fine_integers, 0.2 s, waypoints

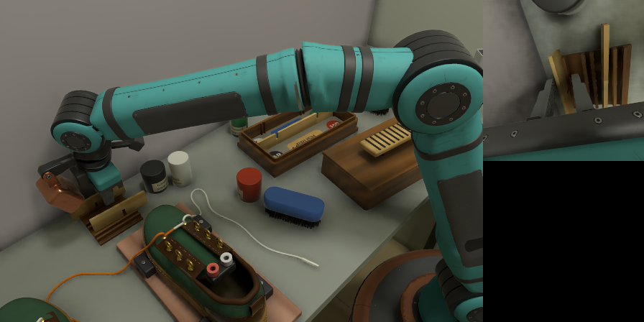R 744 478 37, 24 -3 -97, -96 12 -24, 26. Camera 128 693 629, 51 -54 -67, -75 -66 -4
74373,47756,3691,-19690,22188,-2733,2610

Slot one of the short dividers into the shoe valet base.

74372,47755,3701,-19635,22143,-2711,10
